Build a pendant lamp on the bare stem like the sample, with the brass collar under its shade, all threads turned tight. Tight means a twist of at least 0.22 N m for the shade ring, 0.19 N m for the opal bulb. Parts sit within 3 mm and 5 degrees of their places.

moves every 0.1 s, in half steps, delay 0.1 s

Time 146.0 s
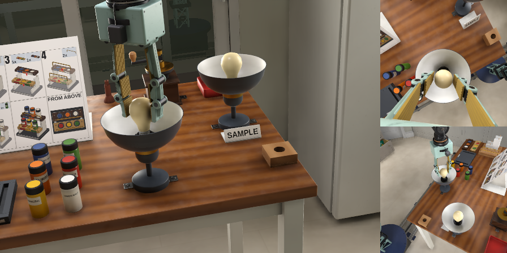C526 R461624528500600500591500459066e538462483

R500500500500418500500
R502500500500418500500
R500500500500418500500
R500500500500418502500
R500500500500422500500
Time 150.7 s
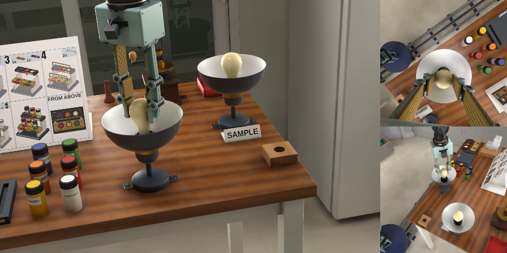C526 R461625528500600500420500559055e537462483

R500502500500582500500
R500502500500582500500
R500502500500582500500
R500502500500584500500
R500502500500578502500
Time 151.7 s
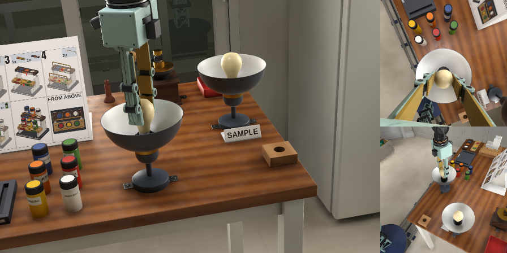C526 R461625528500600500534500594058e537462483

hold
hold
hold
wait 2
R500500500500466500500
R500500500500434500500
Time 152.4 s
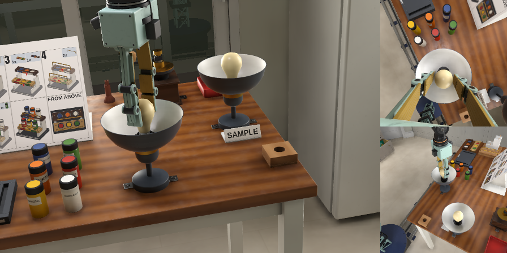C526 R461625528500600500533500594066e537463483

R500500500500418500500
R500500500500416500500
R500500500500418500500
R500500500500418500500
R500500500500418500500
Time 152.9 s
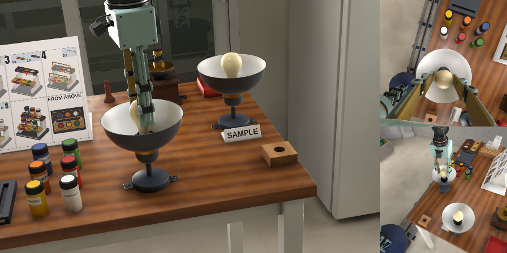C526 R461625528500600500460500592066e537462483

R500500500500418500500
R500500500500418500500
R500500500500418500500
R500500500500418500500
R500500500500418500500
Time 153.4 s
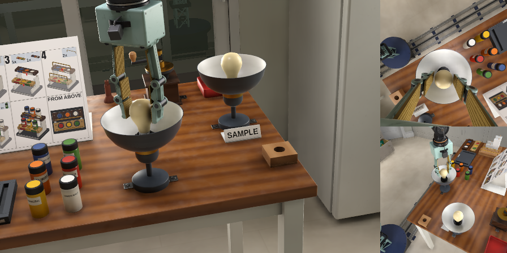C526 R461625528500600500408500538066e537462483

R500500500500418500500
R500500500500418500500
R500500500500418500500
R500500500500418500500
R500500500500418500500
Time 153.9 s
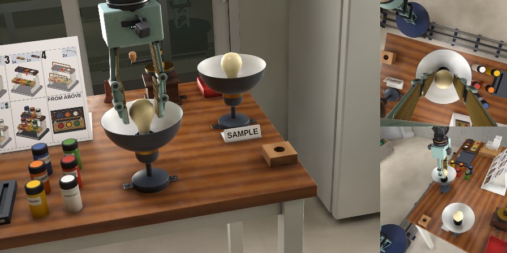C526 R461625528500600500407500464066e537462483

R500500500500418500500
R500500500502418500500
R500500500502420500500
R500500500500418500500
R500500500500418500500
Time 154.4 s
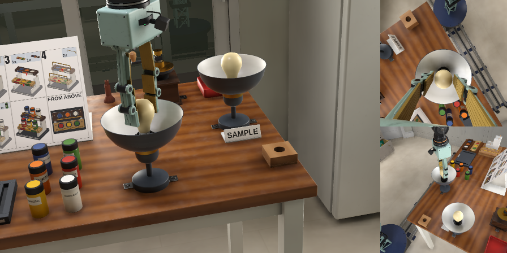C526 R461625528500600500457500410066e537462483

R500500500500418500500
R500500498500418500500
R500500500500418500500
R500500500500418500500
R500500500500418500500
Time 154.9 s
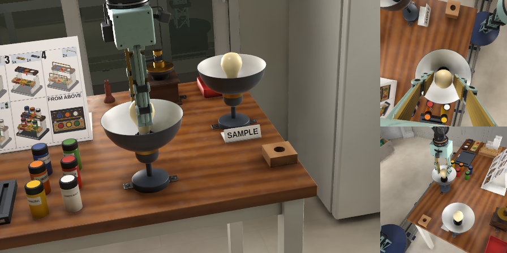C526 R461625528500600500531500405066e537462483

R500500502500418500500
R500500500500418500500
R500500500500418500500
R500500500500420500500
R500500500500418500500
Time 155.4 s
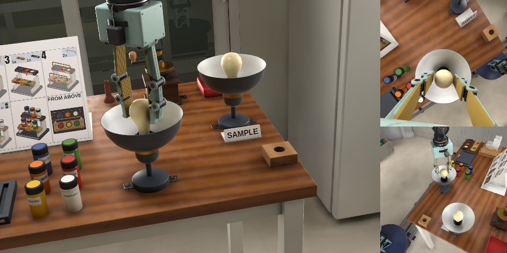C526 R461625528500600500588500452066e537463483

R500500500500418500500
R500500500500418500500
R500500500500418500500
R500500500500418500500
R500500500500418500500
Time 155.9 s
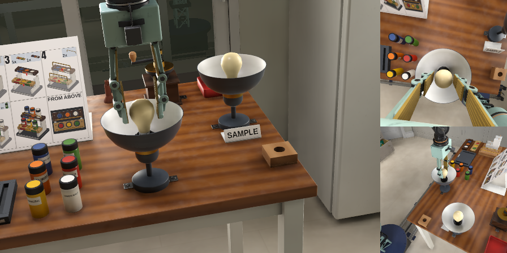C526 R461625528500600500597500526066e537463483

R500500500500422500500
R500500500500436502500
R500500500500452502483
R500500500500474500500
R500500500500490500500
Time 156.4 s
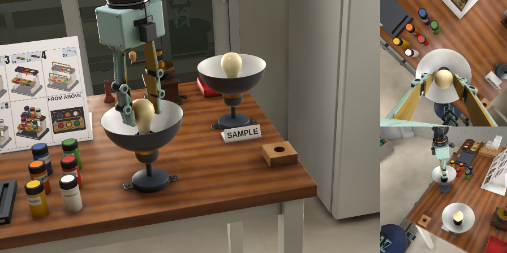C526 R461625528500600500566500575066e537462483

hold
R500500500500500500500
hold
hold
hold
hold
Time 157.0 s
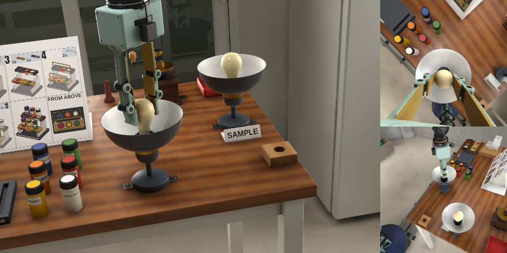C526 R461625528500600500565500576055e537463483

R500500500500534500500
R500500500500568500500
R500500500500582500500
R500500500500582500500
R500500500500582500500
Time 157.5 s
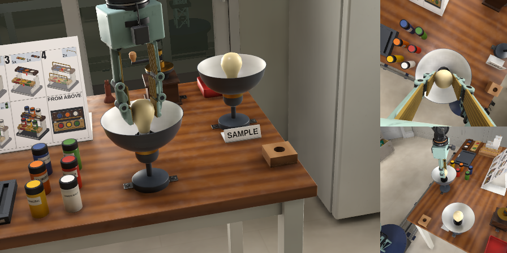C526 R461625528500600500592500539055e537463483

R500500500500582500500
R500500500500582500500
R500500500500582500500
R500500500500582500500
R500500500500582500500
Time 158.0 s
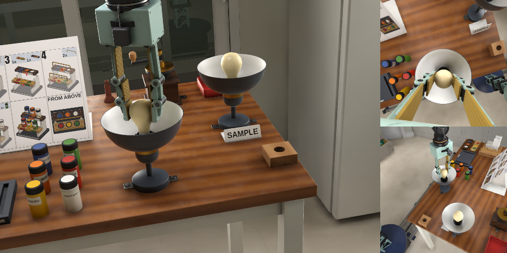C526 R461625528500600500593500464055e537463483

R500500500500582500500
R500500500500582500500
R500500500500582500500
R500500500500582500500
R500500500500582500500
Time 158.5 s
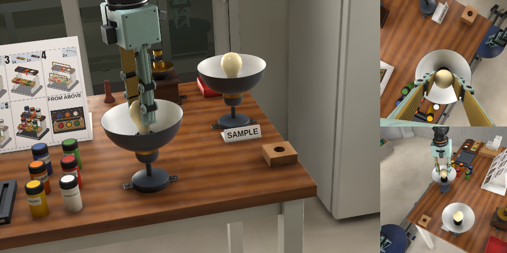C526 R461625528500600500543500410055e537463483

R500500500500582500500
R500500500500582500500
R500500500500582500500
R500500500500582500500
R500500500500582500500
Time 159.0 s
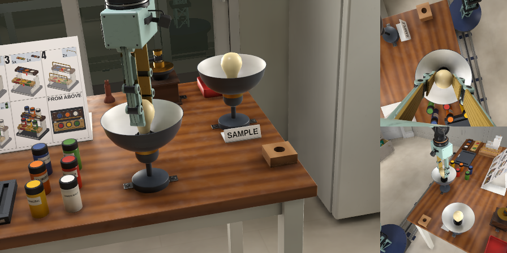C526 R461625528500600500470500405055e537463483

R500500500500582500500
R500500500500582500500
R500500500500584500500
R500500500500584500500
R500500500500582500500
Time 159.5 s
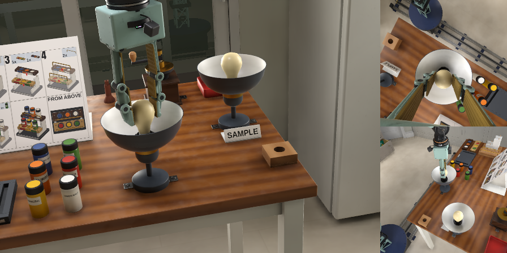C526 R461626528500600500412500452055e537463483

R500500500500582500500
R500500500500582500500
R500500500500582500500
R500500500500582500500
R500500500500582500500
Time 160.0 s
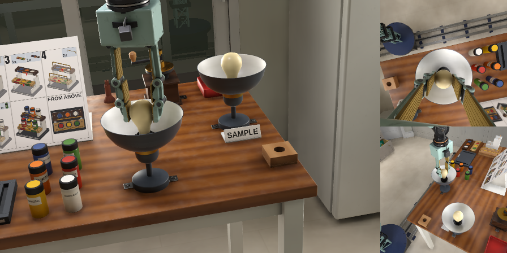C526 R461626528500600500403500526055e537463483

R500500500500582500500
R500500500500582500500
R500500500500582500500
R500500500500582500500
R500500500500582500500
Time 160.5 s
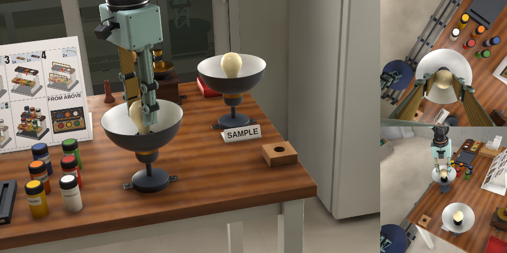C526 R461626528500600500447500585055e537463483

R500500500500582500500
R500500500500582500500
R500500500500578500500
R500500500500566500500
R500500500500548500510
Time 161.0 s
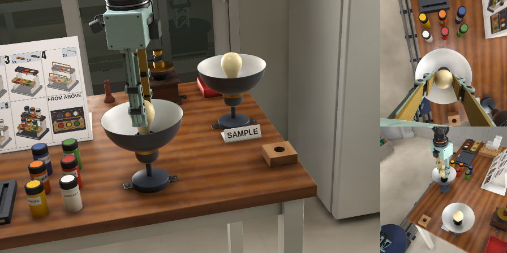C526 R461626528500600500518500598055e537463483

R500500500500528500500
hold
R500500500500502500500
hold
hold
hold
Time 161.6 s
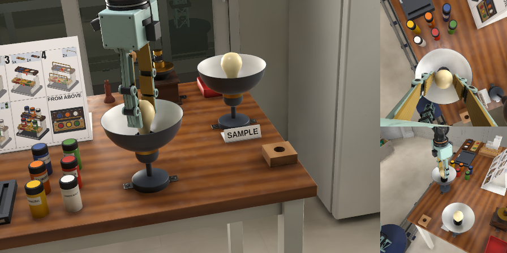C526 R461626528500600500535500594065e537463483

hold
R500500500500466500500
R500500500500432500500
R500500500500416500500
R500500500500416500500
R500500500500418500500
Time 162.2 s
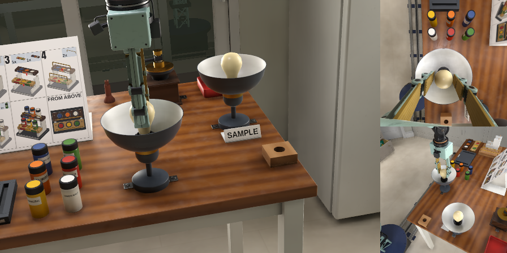C526 R461626528500600500488500599065e537463483

R500500500500418500500
R500500500500418500500
R500500500500416500500
R500500500500416500500
R500500500500418500500
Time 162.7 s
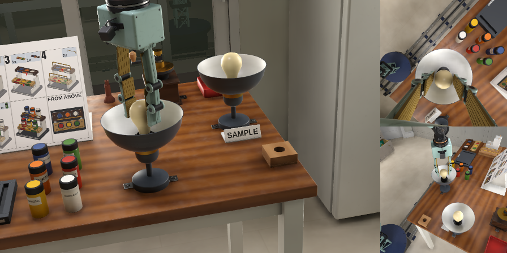C526 R461626528500600500423500564065e537463483

R500500500500420500500
R500500500500432500500
R500500500500448500484
R500500500500470500500
R500500500500488500500
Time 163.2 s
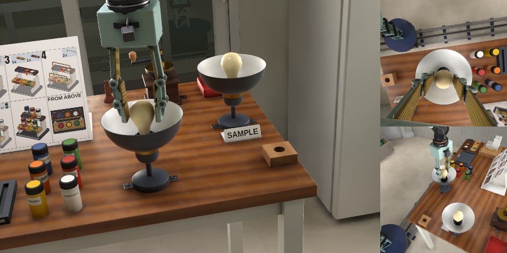C526 R461626528500600500400500508065e537463483

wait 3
R500500500500500500493
R500500500500500500504
hold
hold
R500500500500534500500
R500500500500568500500
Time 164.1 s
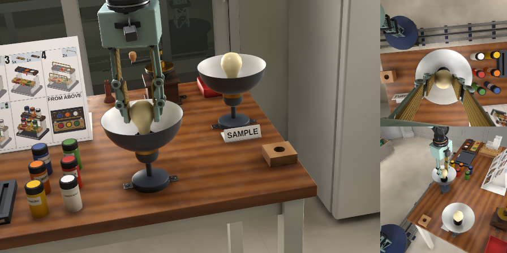C526 R461626528500600500400500507055e537463483

R500500500500582500500
R500500500500584500500
R500500500500584500500
R500500500500582500500
R500500500498582500500
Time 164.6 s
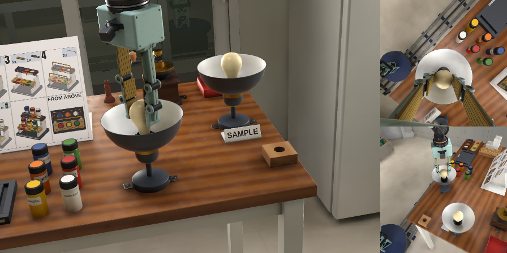C526 R461626528500600500433500574055e537463483

R500500500498584500500
R500500500500582500500
R500500500500574500500
R500500500500568500500
R500500500500558500500
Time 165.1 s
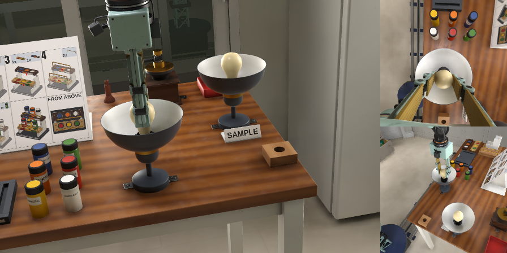C526 R461626528500600500498500600055e537463483

R500500500500546500500
R500500500500534500500
R500500500500524500500
R500500500500516500500
hold
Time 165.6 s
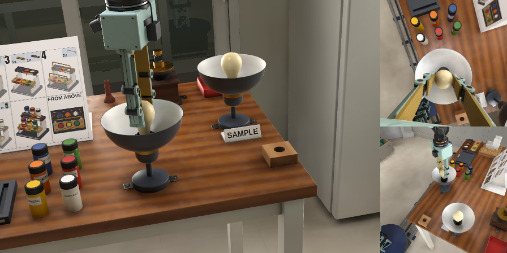C526 R461626528500600500527500596055e537463483

hold
R500500500500504500524
hold
hold
hold
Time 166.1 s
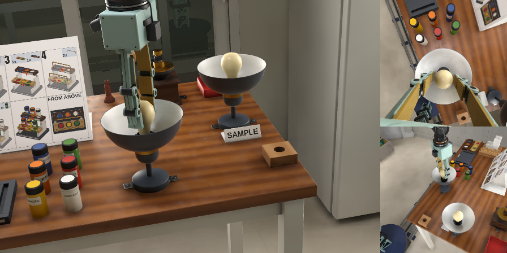C526 R461626528500600500529500596077e537463483

hold
hold
R500494500500500500516
R500478500
R500458500
R500432500
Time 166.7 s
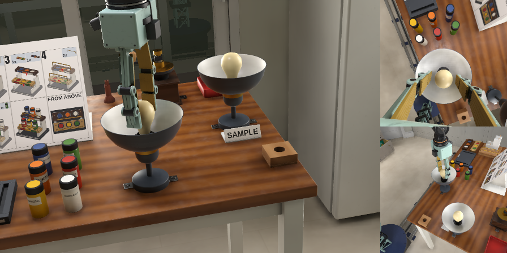C526 R461624528500600500530500595089e537462483

R500416500
R502414500
R500422500
R498436500
R500450500
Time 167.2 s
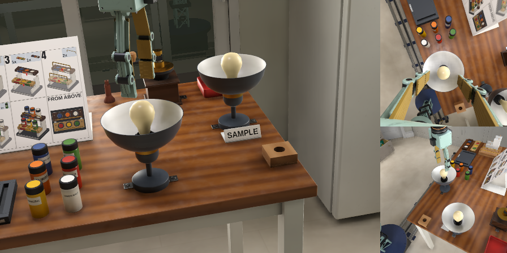C526 R461604528500600501530499595096e546455477

R500468500
R500482500
hold
R498498500
hold
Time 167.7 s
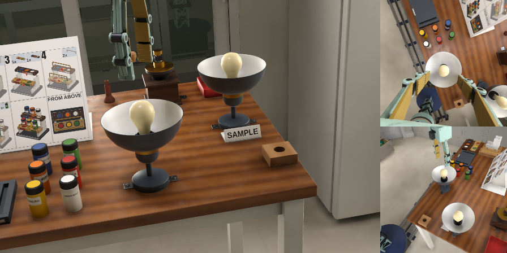C526 R461596528500600500530500595096e549453476

R500498500
hold
hold
hold
hold
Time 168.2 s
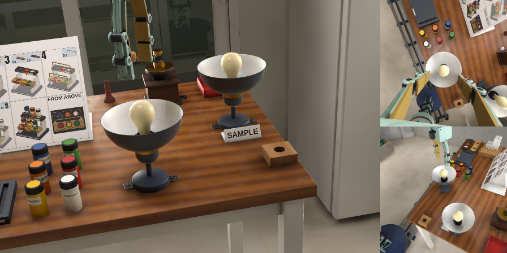C526 R461596528500600500530500595096e549453476

hold
hold
hold
hold
hold
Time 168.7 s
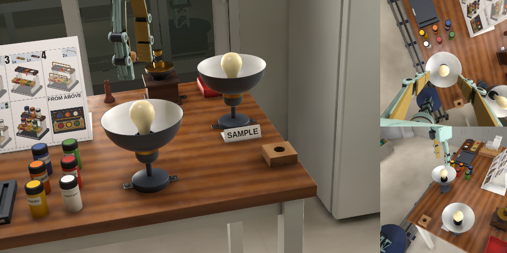C526 R461596528500600500530500595096e549453476

done
